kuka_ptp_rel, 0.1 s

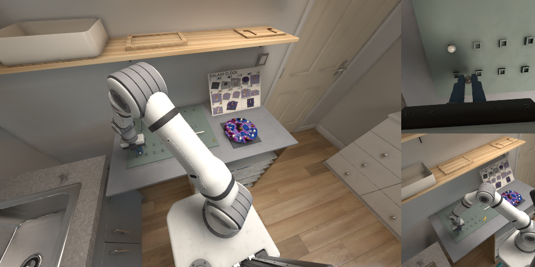R joints -33 38 103 0 38 38, 511 298 50, 1 1 -100, -9 -100 -1, 12. Torso joints 578. Base. Head -21 50. Camera -5 123 705, 60 -23 -76, -36 -93 0

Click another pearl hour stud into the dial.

PTP_REL {A1 2.17, A2 -1.37, A3 2.18, A4 0.03, A5 -0.80, A6 -2.20}
GRIP(0.0)
